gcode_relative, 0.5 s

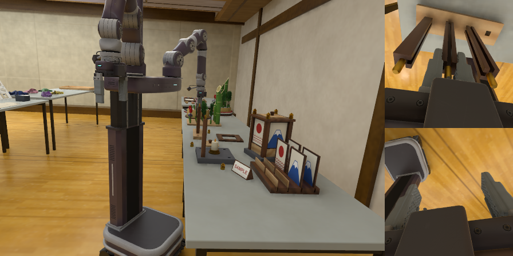R 238 -498 350, 0 0 -100, 0 -100 0, 94. L 114 499 214, 0 0 -100, 47 -88 0, 21. Base. Camera 852 -1106 443, -43 88 -22, 89 45 5

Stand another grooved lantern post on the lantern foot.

T1 G91 G1 X0.0 Y0.3 Z0.1
T2 G91 G1 X12.6 Y2.6 Z50.7 A-0.1 B0.0 C2.3 S0.2
